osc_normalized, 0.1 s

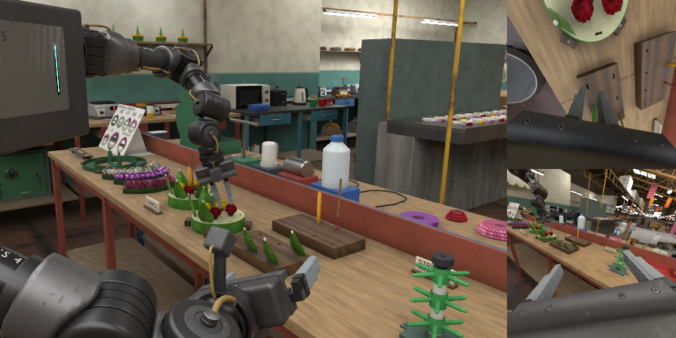R 642 -182 1123, 11 99 -7, 93 -8 35, 110. L 349 486 1001, 24 14 -96, 90 35 27, 22. Camera 771 -731 1397, -26 94 -23, 96 27 1

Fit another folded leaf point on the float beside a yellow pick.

[0.000, 0.000, 0.000, 0.000, 0.000, 0.000, -1.00, 0.084, -0.113, -0.002, 0.005, -0.026, 0.142, 0.59]
